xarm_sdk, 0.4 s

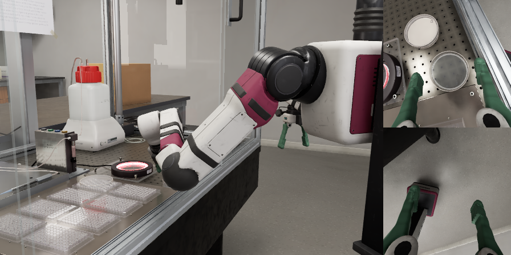R 562 -212 73, 0 0 -100, 0 -100 0, 100. L 478 299 47, 40 -47 -79, -76 -65 0, 100. Camera -552 635 391, 92 -35 -19, -35 -94 1
right.set_servo_cartesian([562.0, -212.4, 72.9, -180.0, 0.0, -0.1])
right.set_gripper_position(850)
left.set_servo_cartesian([478.4, 298.7, 47.5, -179.9, -37.9, -49.7])
left.set_gripper_position(850)

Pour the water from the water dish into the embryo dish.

right.set_servo_cartesian([562.2, -212.4, 72.5, -180.0, 0.0, -0.1])
left.set_servo_cartesian([484.4, 292.8, 20.5, -179.9, -37.8, -49.7])
